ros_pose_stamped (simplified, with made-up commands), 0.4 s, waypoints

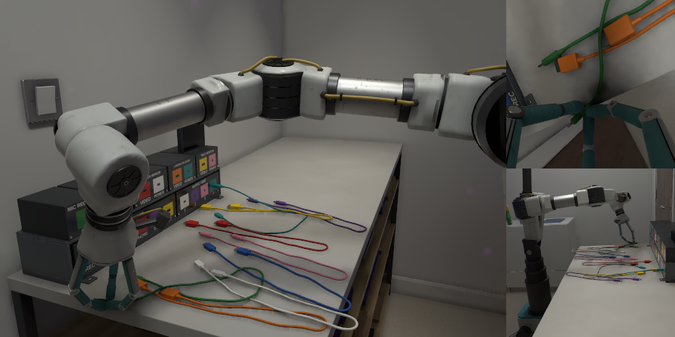R 654 86 6, 34 -25 -91, -41 83 -38, 4, tips 0 -17 198, 2 -1 196, -5 0 199. Base. Camera 199 548 393, 37 -89 -25, -93 -38 -1
pose: {position: {x: 0.6535, y: 0.0859, z: 0.0065}, orientation: {x: -0.238, y: 0.947, z: -0.166, w: 0.139}}
gripper: {position: 0.0039}
thumb: {thumb_x: 0.0000, thumb_y: -0.0173, thumb_z: 0.1984}
index: {index_x: 0.0021, index_y: -0.0011, index_z: 0.1963}
middle: {middle_x: -0.0054, middle_y: 0.0002, middle_z: 0.1989}
base: {forward: 0.0000, left: 0.0000, turn_left: 0.000}

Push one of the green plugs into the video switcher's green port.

pose: {position: {x: 0.6544, y: 0.0869, z: 0.0042}, orientation: {x: -0.238, y: 0.947, z: -0.165, w: 0.138}}
gripper: {position: 0.0036}
thumb: {thumb_x: 0.0000, thumb_y: -0.0103, thumb_z: 0.1971}
index: {index_x: -0.0051, index_y: -0.0031, index_z: 0.1953}
middle: {middle_x: 0.0062, middle_y: -0.0038, middle_z: 0.1949}
base: {forward: 0.0002, left: -0.0001, turn_left: 0.000}
